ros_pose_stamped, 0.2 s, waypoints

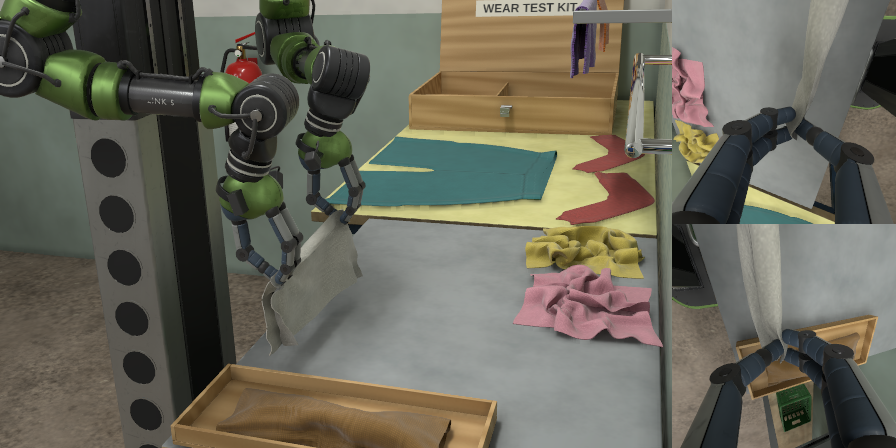R 191 -207 957, 30 0 -96, 96 -1 30, 0, tips 0 -8 145, 12 6 147, -12 5 146. L 209 47 957, 30 0 -95, -95 1 -30, 0, tips 0 17 143, 12 3 144, -12 4 143. Base. Camera 628 -1185 1405, -32 89 -34, 95 32 -5
right_pose: {position: {x: 0.1908, y: -0.2073, z: 0.9566}, orientation: {x: 0.703, y: 0.695, z: 0.105, w: 0.106}}
right_gripper: {position: 0.0000}
right_thumb: {thumb_x: 0.0000, thumb_y: -0.0076, thumb_z: 0.1453}
right_index: {index_x: 0.0115, index_y: 0.0056, index_z: 0.1468}
right_middle: {middle_x: -0.0115, middle_y: 0.0051, middle_z: 0.1465}
left_pose: {position: {x: 0.2095, y: 0.0473, z: 0.9566}, orientation: {x: -0.697, y: 0.701, z: -0.107, w: 0.108}}
left_gripper: {position: 0.0000}
left_thumb: {thumb_x: 0.0000, thumb_y: 0.0169, thumb_z: 0.1430}
left_index: {index_x: 0.0115, index_y: 0.0032, index_z: 0.1441}
left_middle: {middle_x: -0.0115, middle_y: 0.0044, middle_z: 0.1433}
base: {forward: 0.0000, left: 0.0000, turn_left: 0.000}

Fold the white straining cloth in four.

right_pose: {position: {x: 0.1712, y: -0.2084, z: 0.9788}, orientation: {x: 0.699, y: 0.696, z: 0.116, w: 0.116}}
right_thumb: {thumb_x: 0.0000, thumb_y: 0.0153, thumb_z: 0.1328}
right_index: {index_x: 0.0115, index_y: -0.0126, index_z: 0.1373}
right_middle: {middle_x: -0.0115, middle_y: -0.0115, middle_z: 0.1381}
left_pose: {position: {x: 0.1791, y: 0.0474, z: 0.9784}, orientation: {x: -0.696, y: 0.699, z: -0.117, w: 0.116}}
left_thumb: {thumb_x: 0.0000, thumb_y: 0.0019, thumb_z: 0.1369}
left_index: {index_x: 0.0115, index_y: 0.0154, index_z: 0.1377}
left_middle: {middle_x: -0.0115, middle_y: 0.0150, middle_z: 0.1379}
base: {forward: 0.0002, left: 0.0000, turn_left: 0.000}
